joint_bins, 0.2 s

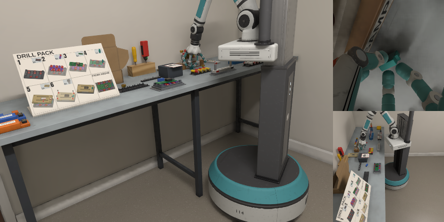R joints 18 26 126 3 13 -153, 516 -145 855, 25 -7 -96, -65 72 -23, 18, tips 0 -15 147, 112 -37 130, 11 15 147, -11 14 147, -35 -11 147. Torso joints 668. Base. Camera -370 1470 1183, 54 -77 -34, -83 -55 -8

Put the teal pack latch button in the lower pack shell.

128 128 128 128 128 128 22 128 128 128 128 128 128 127 127 128 129 127 128 128 128 128 128 128 128 128
